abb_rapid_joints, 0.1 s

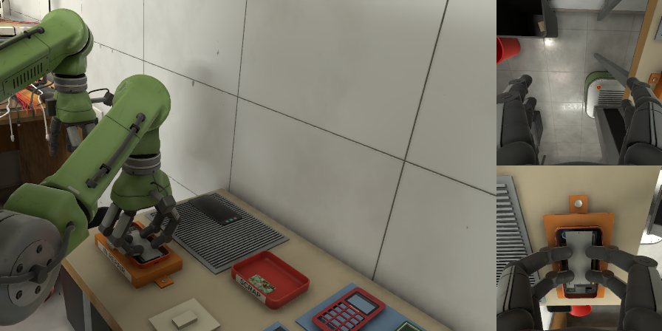R joints -34 -14 58 66 124 142 -22, 417 25 769, 1 0 -100, -100 0 -1, 14, tips 18 -15 130, 18 15 129, -18 15 129, -18 -15 130. L joints 17 -36 89 59 59 -146 132, 420 299 827, 0 0 -100, 0 -100 0, 126, tips 18 74 147, 18 -74 147, -18 -74 147, -18 74 147. Torso joints 620. Base. Camera 103 -520 1205, 65 65 -40, 73 -67 10
T_ROB_R: MoveAbsJ [-33.5,-13.7,57.7,66.4,124.5,142.0,-21.8], vmax, fine, tool0;
T_ROB_R: g_MoveTo 14.3;
T_ROB_R: Set_thumb [18.5,-15.0,129.6];
T_ROB_R: Set_index [18.4,15.3,129.5];
T_ROB_R: Set_middle [-18.4,15.3,129.5];
T_ROB_R: Set_ring [-18.4,-14.7,129.6];
T_ROB_L: MoveAbsJ [16.5,-35.5,88.5,58.9,58.6,-146.1,132.1], vmax, fine, tool0;
T_ROB_L: g_MoveTo 126.1;
T_ROB_L: Set_thumb [18.4,74.0,146.6];
T_ROB_L: Set_index [18.4,-74.1,146.5];
T_ROB_L: Set_middle [-18.4,-74.1,146.5];
T_ROB_L: Set_ring [-18.4,74.1,146.5];
Set_torso [620.3];
Set_base [0.0,0.0,0.0];

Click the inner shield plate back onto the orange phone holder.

T_ROB_R: MoveAbsJ [-33.5,-13.2,56.1,66.4,125.6,140.7,-20.8], vmax, fine, tool0;
T_ROB_R: g_MoveTo 11.3;
T_ROB_R: Set_thumb [18.5,-13.0,128.6];
T_ROB_R: Set_index [18.4,12.4,128.5];
T_ROB_R: Set_middle [-18.4,12.3,128.5];
T_ROB_R: Set_ring [-18.4,-11.7,128.6];
T_ROB_L: MoveAbsJ [16.5,-35.3,88.7,58.6,58.7,-146.2,132.2], vmax, fine, tool0;
Set_torso [619.4];
Set_base [0.0,0.2,0.0];
